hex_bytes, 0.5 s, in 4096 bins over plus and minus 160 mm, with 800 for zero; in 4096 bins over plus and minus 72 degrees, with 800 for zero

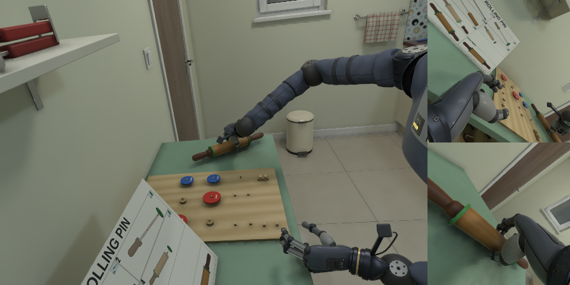R 18 590 1126, 4 92 39, -42 -34 84, 40, tips 15 18 124, 24 72 125, 6 72 125, -10 43 56, -22 42 51. L 146 554 551, -41 6 91, 91 3 41, 49, tips 15 -15 125, 24 -79 126, 6 -78 126, -10 -40 66, -22 -40 59. Base. Camera 629, -5 45 89, 99 11 0

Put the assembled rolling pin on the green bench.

8197D586E8008008008C27FC6C383F8108968178068B68328008008008008008008008008008008008007D9800800800800800800800800800800800800800800800800800800
